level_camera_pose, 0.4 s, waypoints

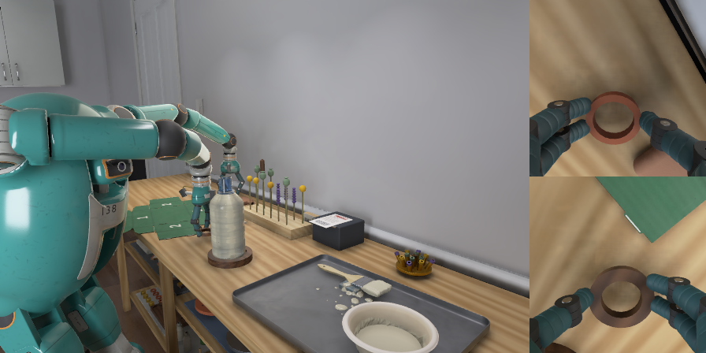R -209 409 1144, 0 100 0, 34 1 94, 49, tips 0 -31 145, 12 34 147, -12 37 146. L -165 414 1650, 0 100 0, 100 0 -8, 43, tips 0 28 145, 12 -32 146, -12 -33 147. Base. Camera 447, -1 21 98, 100 3 0
R448602536500600500534501594049t500500500i500500500m500500500 L459603663500600500600500492043t500500500i500500500m500500500 B500500500

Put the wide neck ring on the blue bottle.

R454563525499600499534501594035t500517496i500487498m500485498 L455578633501600500600499492029t500485495i500512498m500514498
